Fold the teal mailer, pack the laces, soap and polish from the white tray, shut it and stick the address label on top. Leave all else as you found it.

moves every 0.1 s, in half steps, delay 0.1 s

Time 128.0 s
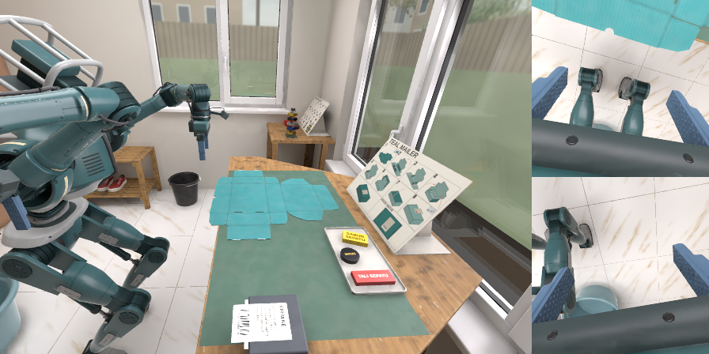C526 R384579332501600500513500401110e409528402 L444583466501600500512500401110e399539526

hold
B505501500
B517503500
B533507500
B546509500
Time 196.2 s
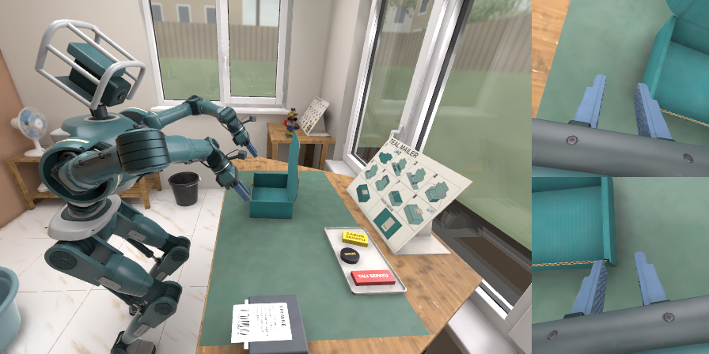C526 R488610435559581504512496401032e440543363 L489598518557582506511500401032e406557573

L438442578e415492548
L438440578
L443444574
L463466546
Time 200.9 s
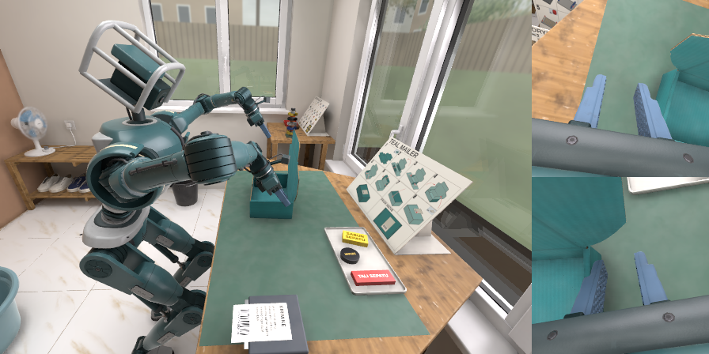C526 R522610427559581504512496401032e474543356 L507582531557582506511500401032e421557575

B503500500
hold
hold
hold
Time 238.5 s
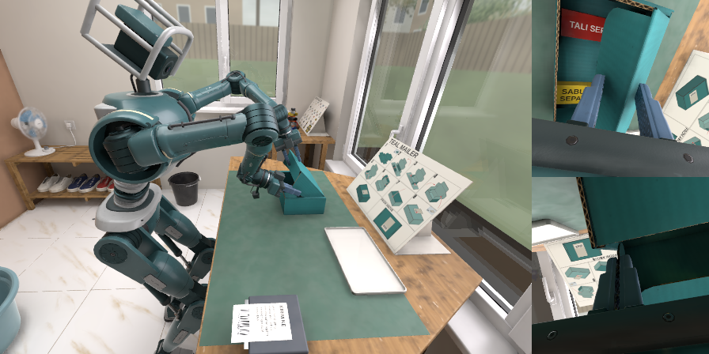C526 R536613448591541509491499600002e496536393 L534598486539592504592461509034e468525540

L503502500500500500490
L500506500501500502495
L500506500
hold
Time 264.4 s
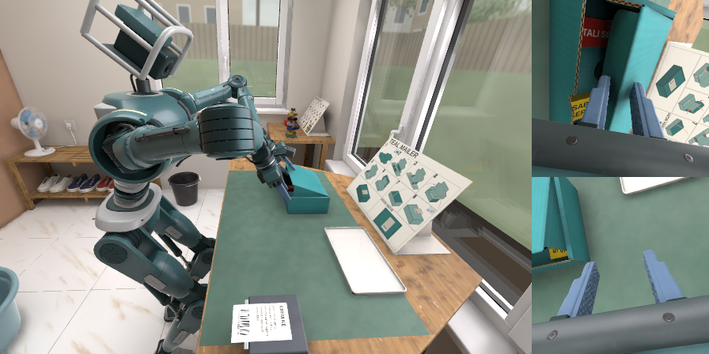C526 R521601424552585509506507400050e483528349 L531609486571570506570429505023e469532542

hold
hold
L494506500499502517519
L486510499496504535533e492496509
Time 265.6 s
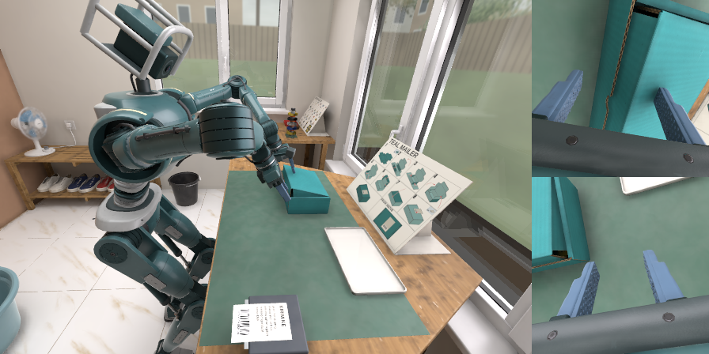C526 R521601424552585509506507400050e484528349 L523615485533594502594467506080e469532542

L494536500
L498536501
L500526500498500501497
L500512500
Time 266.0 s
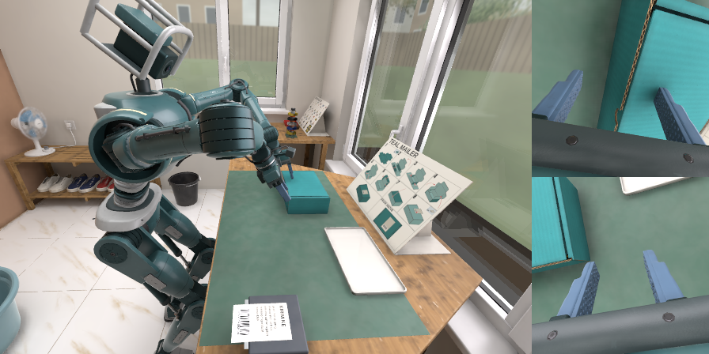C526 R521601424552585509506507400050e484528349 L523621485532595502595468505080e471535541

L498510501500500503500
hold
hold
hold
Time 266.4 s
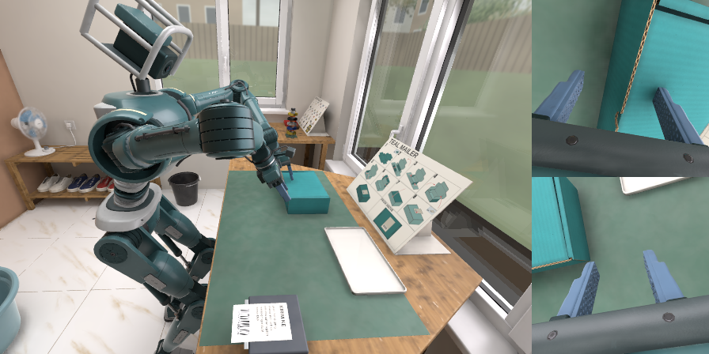C526 R521601424552585509506507400050e484528349 L523621485533594502594467506077e471535541

hold
R485498452516502521484 L498494501
R469492407534502542500 L500478503
R461492385548502543500 L491444511e481468514
R465498393553504533500 L477416523500500500493e463450530
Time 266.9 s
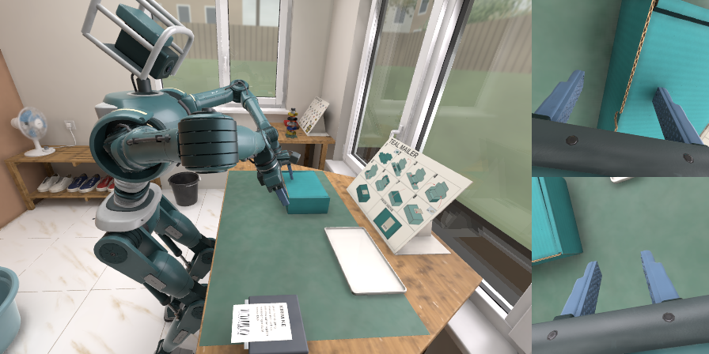C526 R517600411536590523502523403036e467535327 L523618486531595502595469505077e469532543

R470508393557510519500 L470424553
R477516395560514508500 L469450577
R476518394558520500500 L471470594
R475512389554528495500e337574481 L472476602
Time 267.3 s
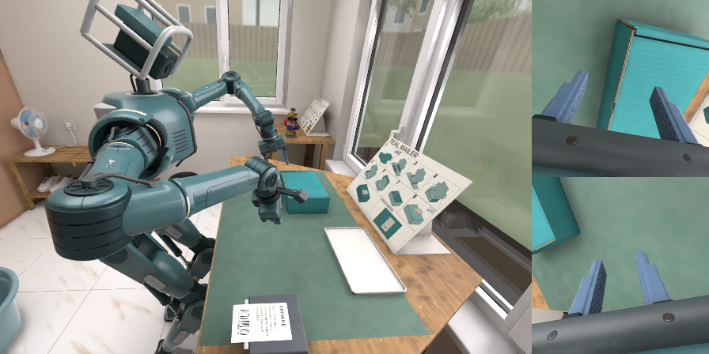C526 R512602388529577557490561422034e432553310 L516605498532595502595468505070e455527556

R468502390549536489500e333576503 L472480602
R462494387546544483500e331582528 L472480604e413534565
R454494384538546486500e344572546 L472480599
R450494385527544492500e369558556 L474482595
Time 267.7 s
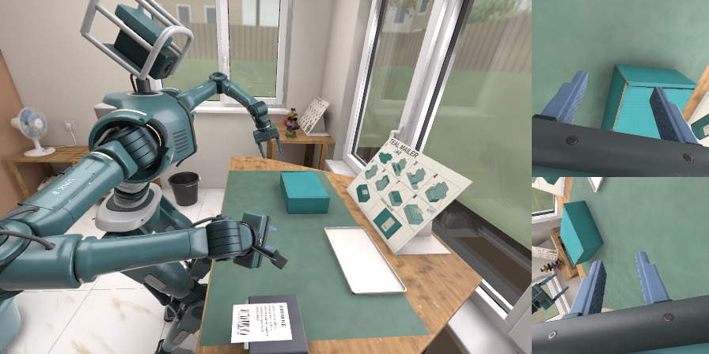C526 R504602363553551568479586453034e398569315 L510600520532595502595468506070e436533570

R442500386516536500500 L481486572501500502500
R437502385507530508500 L487490552
R432506386499526511500 L494494529
R435504392498524513500 L498498513
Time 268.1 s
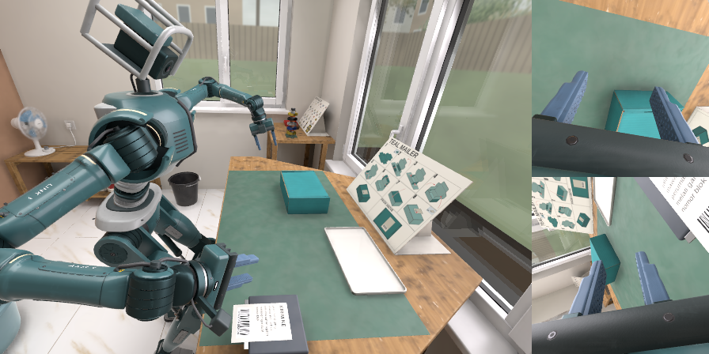C526 R492602339569544558469590468034e379572325 L506597534531595502595469505070e427536574

R444504406499520511500
R457504429499516508500
R476502460500510506500
R491502484
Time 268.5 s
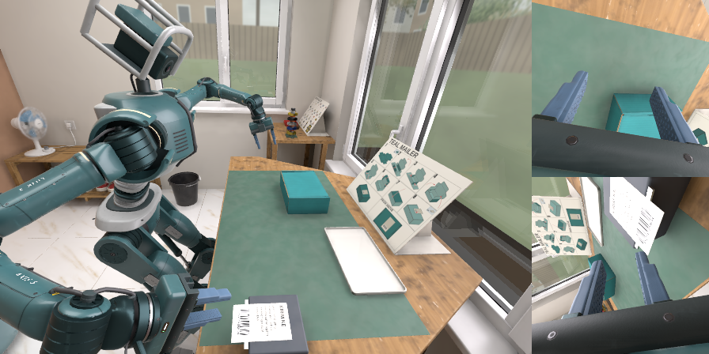C526 R481603321573549547459587473034e373570328 L506597535531595502595469505070e426536574

R500500497
hold
hold
hold
R502532490
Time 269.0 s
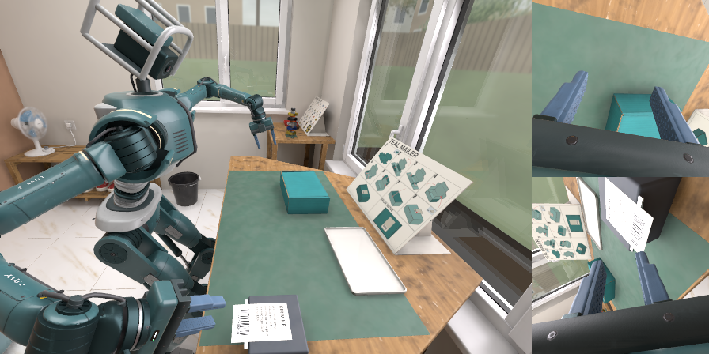C526 R480603320573550547458587473034e373570328 L506597535531595502595469505070e427536574

R504562483e516528497
R509572489e517534498
R515560502
R523540514
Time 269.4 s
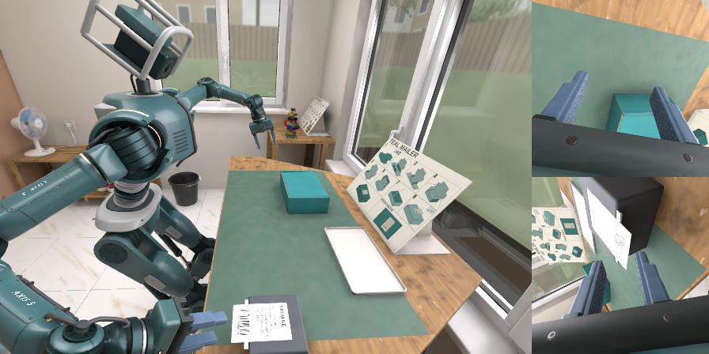C526 R481613318573550547458587473034e376574328 L506597535531595502595469505070e427536574

R530520519 L500500500
R531508521
R524500516500500500488
R515484511
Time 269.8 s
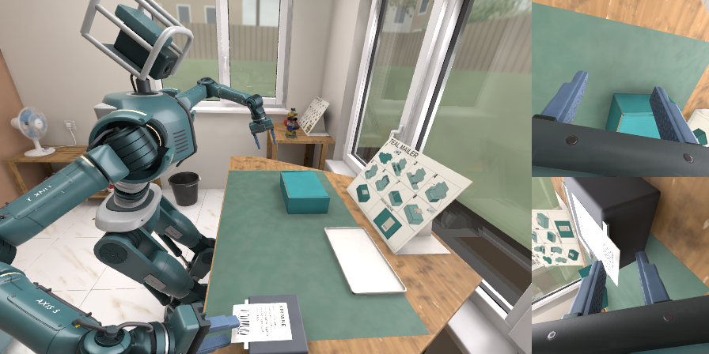C526 R488619322573550547458587473034e380576325 L506597535531595502595469505070e427536574

R507468505500500500477
R505458503
R507460505500500500485
R510462505
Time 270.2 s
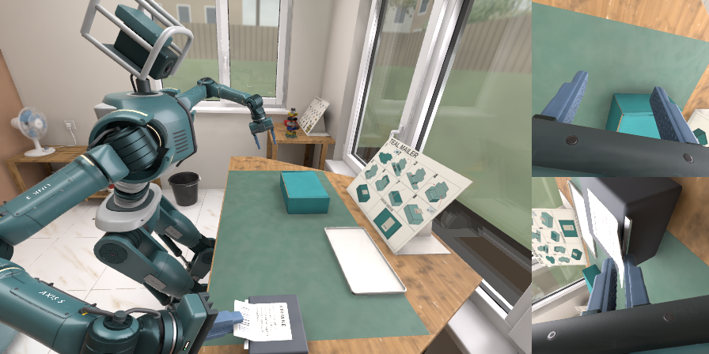C526 R490612323573550547458587473006e380573324 L506597535531595502595469505070e427536574

R512464508
R512470508
R511476506
R507484505
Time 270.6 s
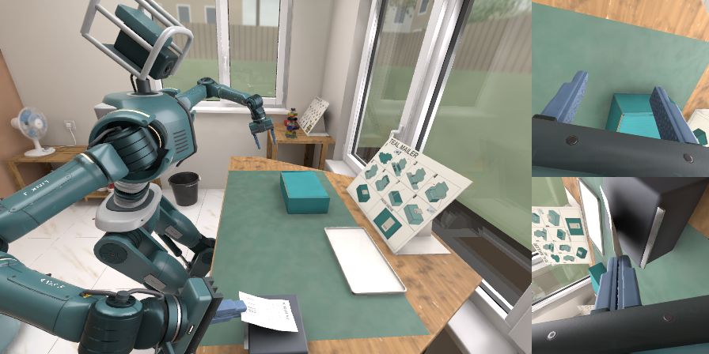C526 R492605325573550547458587473000e381570323 L506597535531595502595469505070e427536574

hold
R500500500
hold
R500498500
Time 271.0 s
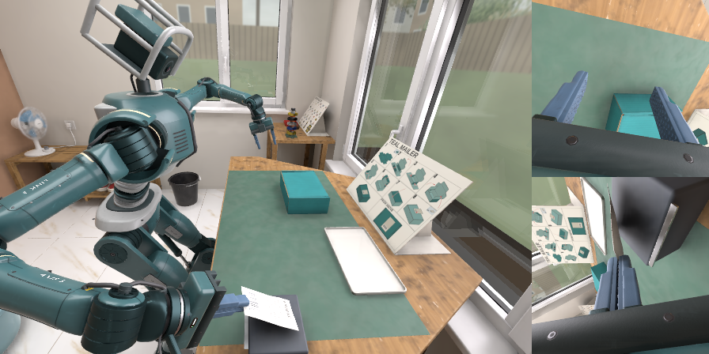C526 R492604325573550547458587473000e381570323 L506597535531595502595469505070e427536574

R500480500
R500456500e499492498
R500434500e500486497
R500422500e499480496
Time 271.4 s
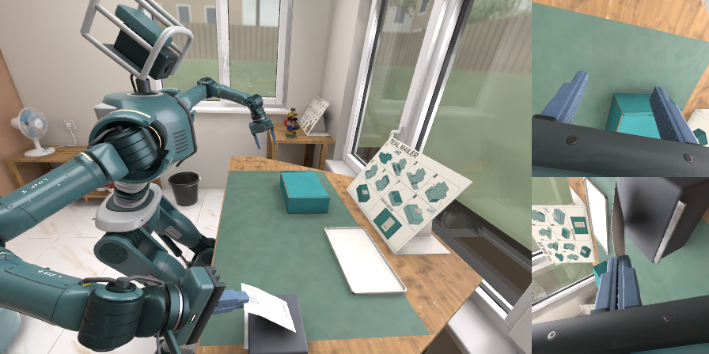C526 R492597325573550547458587473000e381568322 L506597535531595502595469505070e427536574

R502416499e502476493
R502418499e506480492
R500448500500500500500e506488495
R500482500
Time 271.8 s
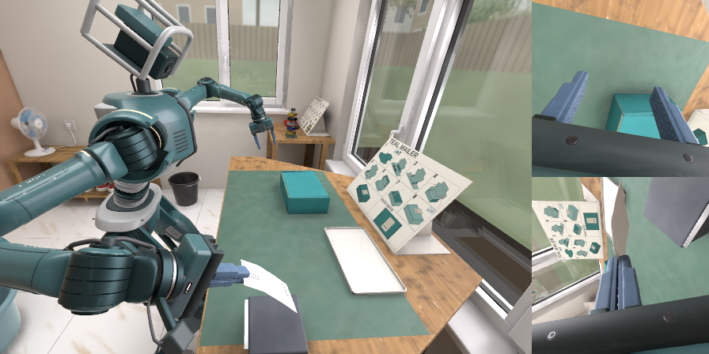C526 R492580325573550547458587473000e381564321 L506597535531595502595469505070e427536574

R500498500500500500500
hold
R502500506
R512500535
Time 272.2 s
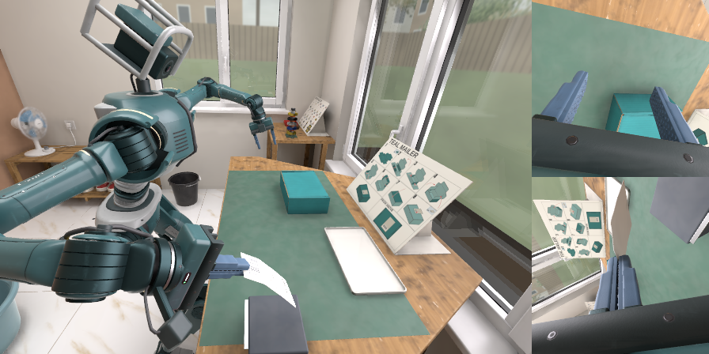C526 R492580325573550547458587473000e381564321 L506597535531595502595469505070e427536574

R521502567503500500500
R528502593504502502500
R533500607504502502500
R534500611504502502500e531472481
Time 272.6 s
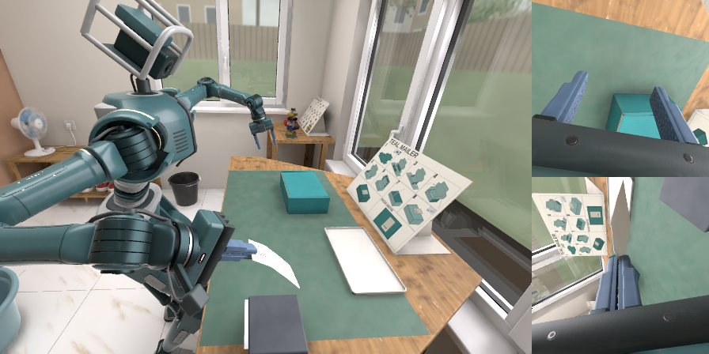C526 R497580340573550547457587475000e383560319 L506597535531595502595469505070e427536574

R535500610504502502500e544466475
R534500609504502502500e559462473
R535500607504500502500
R546498601506500500500
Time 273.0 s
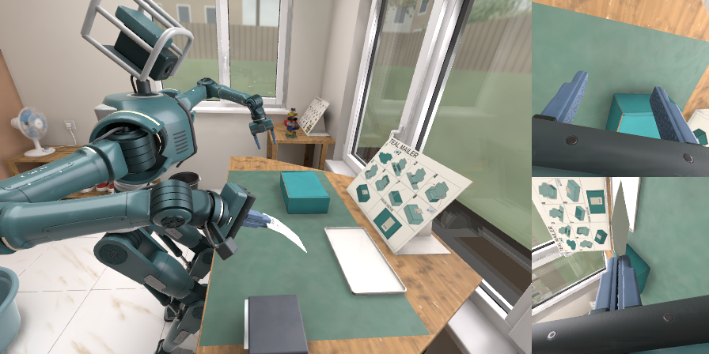C526 R505580364573549548456587478000e395552313 L506597535531595502595469505070e427536574

R558502593506502500500
R563500596504502502500
R558500603504502502500
R551498610506504500500
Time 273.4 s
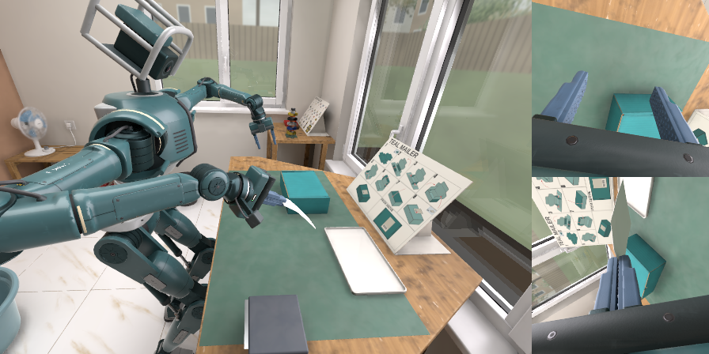C526 R516580385572549550455587480000e423551309 L506597535531595502595469505070e427536574

R542498618506504500500
R527498619504504502500
R516498619504504502500e640506550
R508498615506502500500
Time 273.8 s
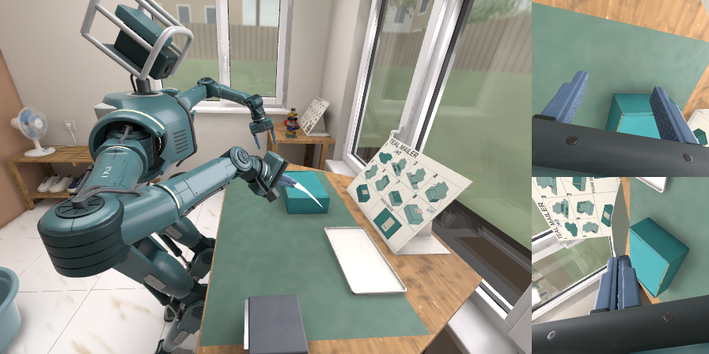C526 R523580410572548550453587484000e454553317 L506597535531595502595469505070e427536574

R510498611506502500500
R518504606504502502500
R528506605504502502500e599514589
R533518604504500502500e584518594
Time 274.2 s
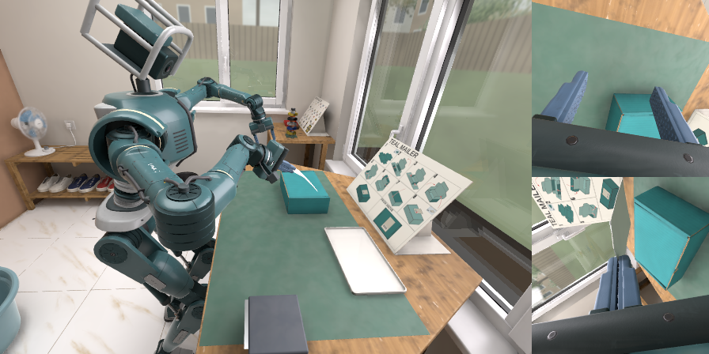C526 R526580434572547551452587488000e477556335 L506597535531595502595469505070e427536574

R533530604504500502500e571528597
R531538603506500500500e559532597
R531542603
R532538600504500502500
